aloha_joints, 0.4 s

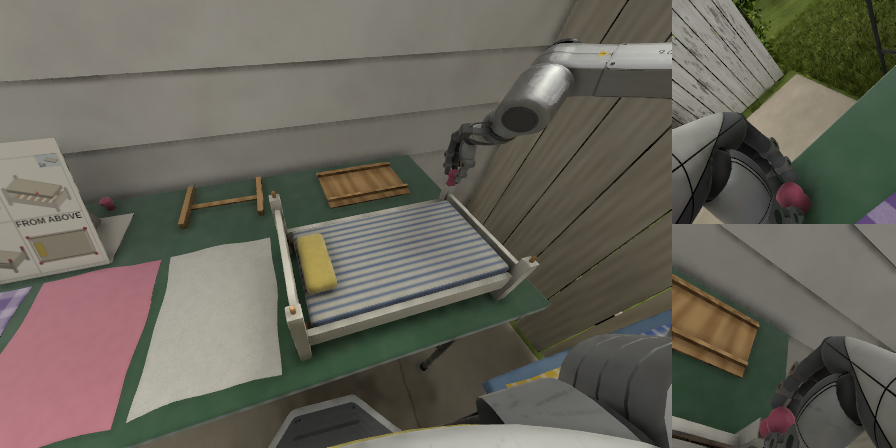R joints 108 97 -109 111 -103 54 -128, 566 -410 166, 0 -4 -100, 98 -19 1, 23, tips 15 29 134, 24 67 136, 5 69 136, -11 62 132. L joints 103 112 -147 62 -88 37 -120, 321 909 34, 0 0 -100, -10 -100 0, 20, tips 15 -30 134, 25 -66 135, 6 -66 135, -11 -61 131. Torso joints 567. Base. Head -12 46. Camera 131 -15 507, 68 -15 -72, -21 -98 0
[1.793, 1.957, -2.568, 1.087, -1.530, 0.647, -2.098, 0.19, 0.015, -0.030, 0.134, 0.025, -0.066, 0.135, 0.006, -0.066, 0.135, -0.011, -0.061, 0.131, 1.892, 1.688, -1.897, 1.936, -1.794, 0.949, -2.239, 0.22, 0.015, 0.029, 0.134, 0.024, 0.067, 0.136, 0.005, 0.069, 0.136, -0.011, 0.062, 0.132, 0.567, 0.000, 0.000, 0.000, -0.208, 0.802]

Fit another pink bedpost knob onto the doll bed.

[1.793, 1.957, -2.568, 1.087, -1.528, 0.647, -2.100, 0.05, 0.015, -0.050, 0.128, 0.023, -0.054, 0.131, 0.007, -0.058, 0.133, -0.011, -0.061, 0.131, 1.890, 1.688, -1.898, 1.937, -1.796, 0.947, -2.237, 0.32, 0.014, 0.024, 0.134, 0.024, 0.077, 0.136, 0.005, 0.077, 0.136, -0.011, 0.072, 0.132, 0.567, 0.000, 0.000, 0.000, -0.207, 0.802]
